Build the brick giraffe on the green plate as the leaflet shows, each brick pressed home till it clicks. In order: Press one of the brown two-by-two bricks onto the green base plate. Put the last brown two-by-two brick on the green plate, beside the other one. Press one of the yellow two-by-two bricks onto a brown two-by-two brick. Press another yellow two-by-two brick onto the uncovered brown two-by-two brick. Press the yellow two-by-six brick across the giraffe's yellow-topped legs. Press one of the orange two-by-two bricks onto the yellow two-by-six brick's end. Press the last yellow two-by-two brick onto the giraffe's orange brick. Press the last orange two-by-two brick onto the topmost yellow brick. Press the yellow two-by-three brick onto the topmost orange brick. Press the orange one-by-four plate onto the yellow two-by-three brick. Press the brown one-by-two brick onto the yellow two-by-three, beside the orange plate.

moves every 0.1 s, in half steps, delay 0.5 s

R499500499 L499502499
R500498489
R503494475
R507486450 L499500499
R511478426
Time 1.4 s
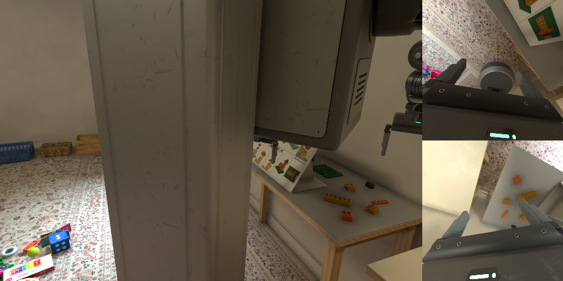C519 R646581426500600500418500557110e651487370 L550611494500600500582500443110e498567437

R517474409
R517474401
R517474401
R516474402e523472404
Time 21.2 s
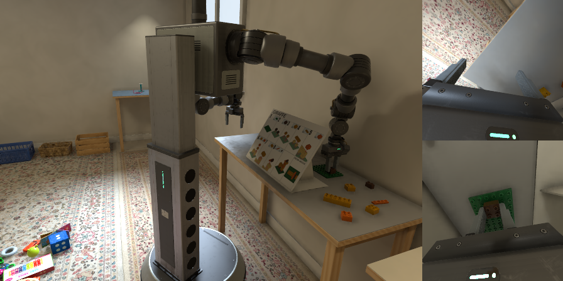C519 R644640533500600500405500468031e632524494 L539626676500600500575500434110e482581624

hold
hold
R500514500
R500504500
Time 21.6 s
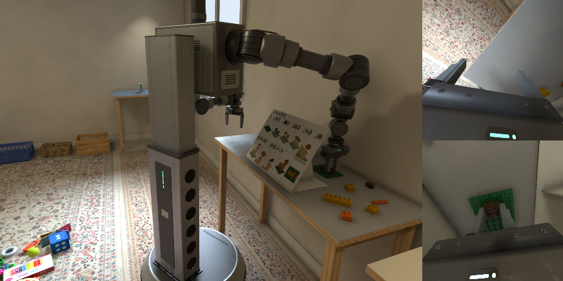C519 R644641533500600500405500468031e632525495 L539625675500600500575500434110e482581624

R500502500
R500502500500500500522
R499502499
hold
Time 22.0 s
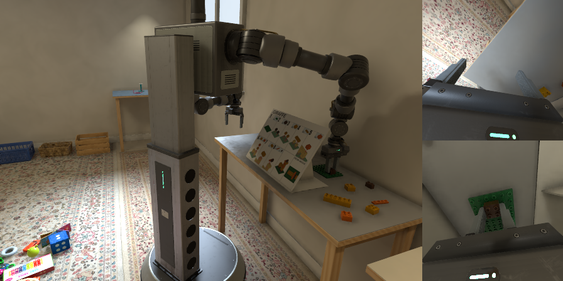C519 R644641533501600500405501468031e632525495 L539626675500600500575500434110e482581624

hold
hold
hold
hold
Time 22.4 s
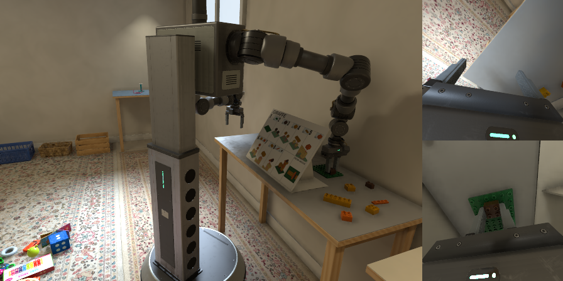C519 R644641533500600500405500468039e632525494 L539626676500600500576500434110e482581624

R499486501
R496472507500498500500
R484466527500488500500
R470468552500476500500
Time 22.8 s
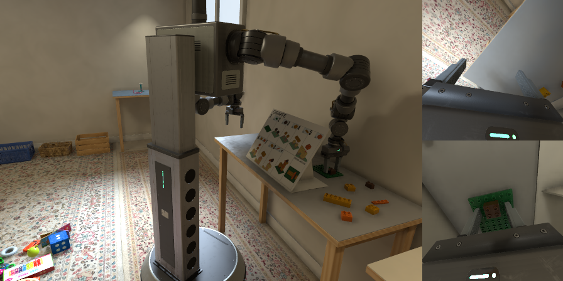C519 R644641533500600500405500468053e632525494 L539626676500600500575500434110e482581624

R460478574500468500500e506484551
R455490585499464501500e503492571
R451496589499460501500e500496582
R451500586500460500500
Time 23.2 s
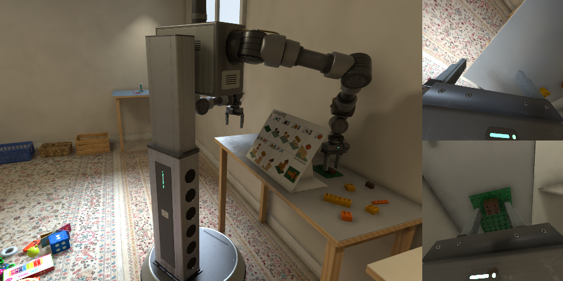C519 R642635536500600500407500462053e632522494 L539625675500600500575500434110e482581624

R451500586500460500500
R451500586500460500500
R452500585500462500500
R455502582500464500500
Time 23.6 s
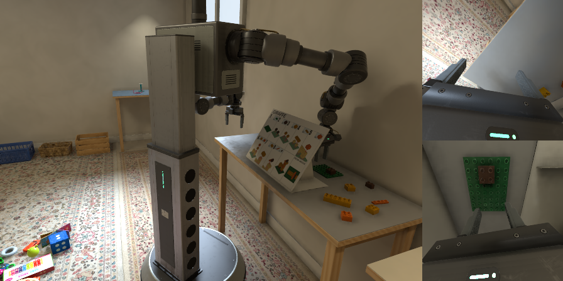C519 R632632554500600500421500439053e633521508 L539626676500600500575500434110e482582624

R460504571500468500500e477500574
R469508554500474500500e480496557
R482514533500484500500
R492516517500492500500
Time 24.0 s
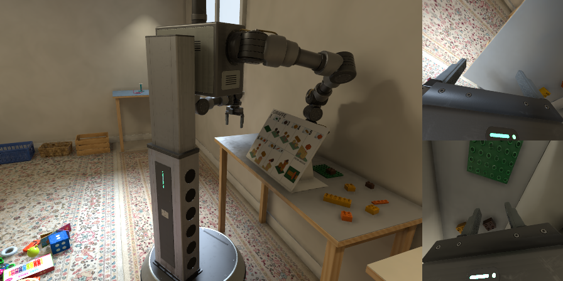C519 R624632570500600500439500421053e630522525 L539626676500600500575500434110e482582624

R497512506
R499506501
hold
hold
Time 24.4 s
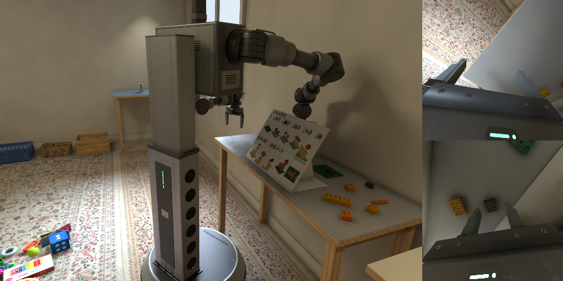C519 R617633582500600500456500410053e626523538 L539626676500600500575500434110e482581624

hold
R501514499
R501526499
R500534500
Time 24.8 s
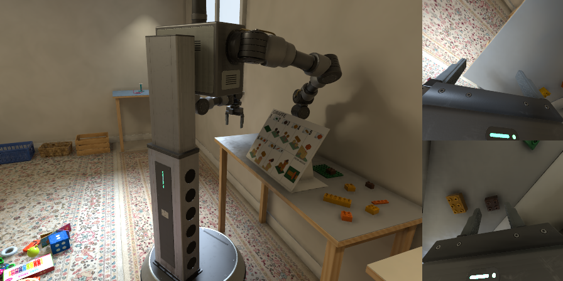C519 R616634583500600500457500410053e625524539 L539626676500600500575500434110e482581624

R501534501
R499528501
R500520500
R500510500
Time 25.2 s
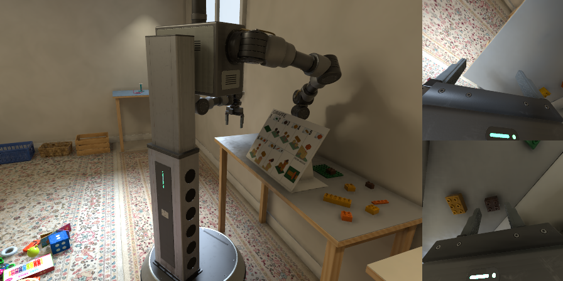C519 R617637583500600500457500410053e625526539 L539626676500600500575500434110e482581624

R500504500
R500502500501500501460
R500502500501500501460
R500502500500500500460
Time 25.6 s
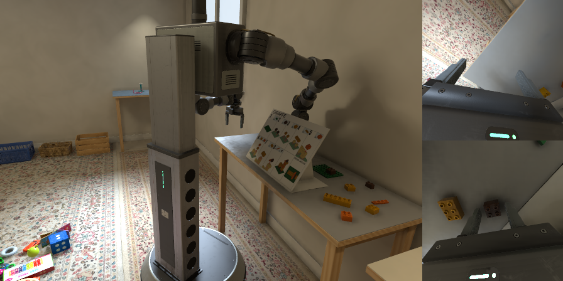C519 R617642583500600499457500410053e623530540 L539626676500600500575500434110e482581624

R500502500500500500466
hold
hold
hold
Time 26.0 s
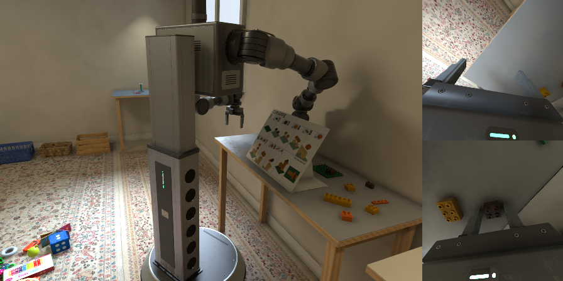C519 R617643583499600500456500410035e623530540 L539626676500600500575500434110e482581624

R501484496500502500500
R506468489500506500500
R521464467500522500500
R538470442499538499500
R552482422500552500500e531476421
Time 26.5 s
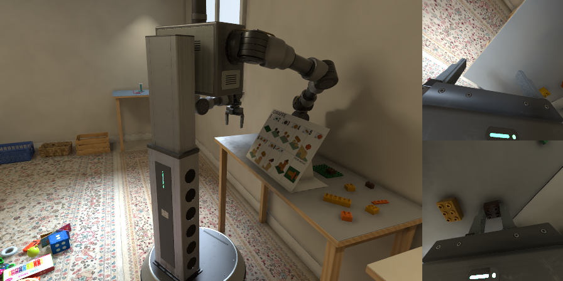C519 R617642583499600500456500410031e623530540 L539626676500600500575500434110e482581624

R559494409500558500500
R559502407500558500500
R557504409500556500500
R548508424500550500500
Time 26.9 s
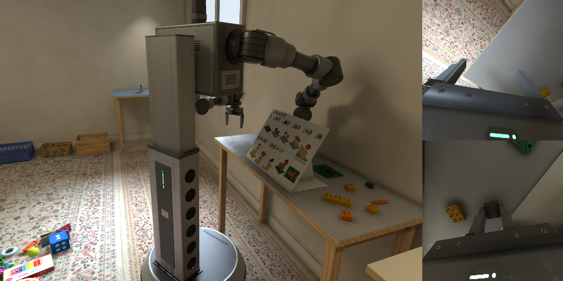C519 R621635576500600500443500418031e628525531 L539626676500600500575500434110e482581624

R540514438500540500500
R525518463500526500500
R513520482500512500500
R503514494
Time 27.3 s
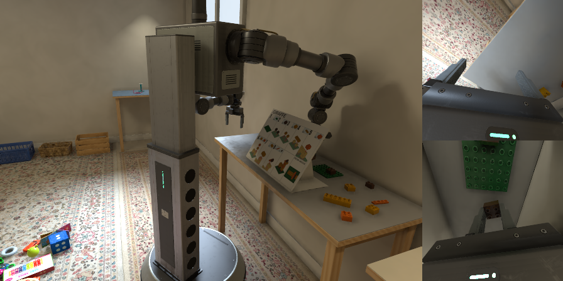C519 R635635555500600500412500453031e632524512 L539626676500600500575500434110e482581624

R501506499
hold
hold
hold
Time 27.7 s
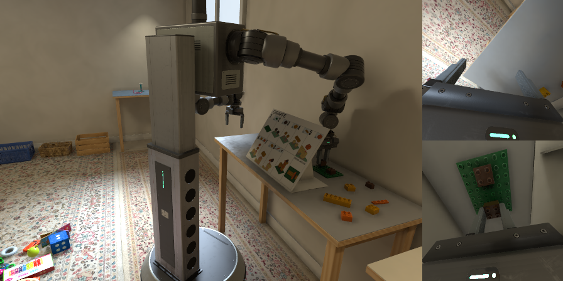C519 R639638548500600500405500468031e632526504 L539626675500600500575500434110e482581624

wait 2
R499506501
R499510504
R499510504
R499508501
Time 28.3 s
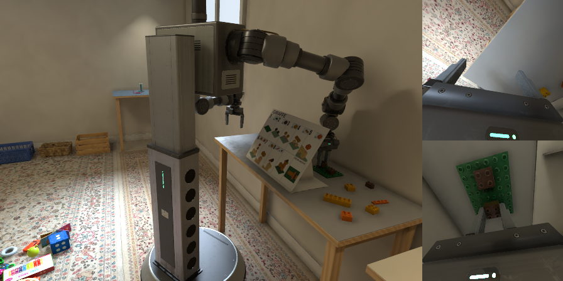C519 R639638547500600500405500468031e632526504 L539626676500600500575500434110e482581624

R500508500
R501510499
R501514499
R501520499
R501526499
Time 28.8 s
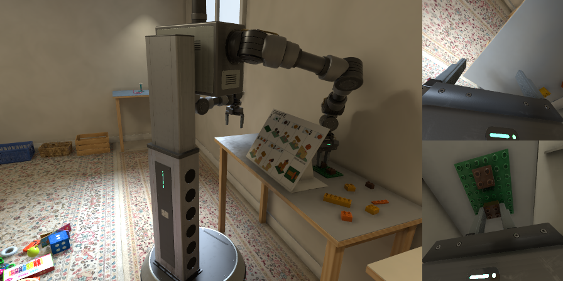C519 R639640548500600500405500468031e632527505 L539626676500600500575500434110e482581624

R501532499
hold
R501532499
hold
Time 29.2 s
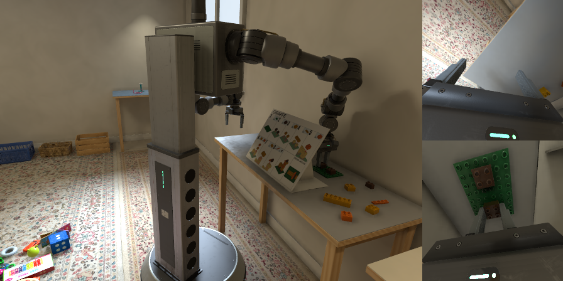C519 R639640548500600500405500468031e631528506 L539625676500600500575500434110e482581624

hold
hold
hold
hold
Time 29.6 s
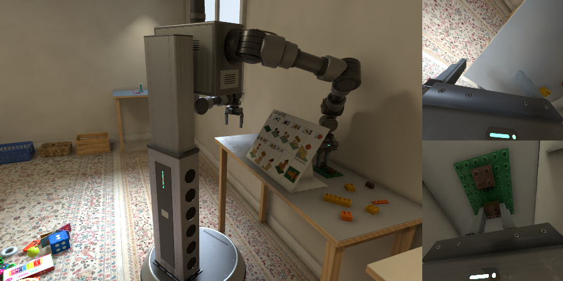C519 R639640548500600500405501468031e631528506 L538625675500600500575500434110e482581624

R501514499e501496504
R501502499
R501498499
hold
R497500500
R497504500
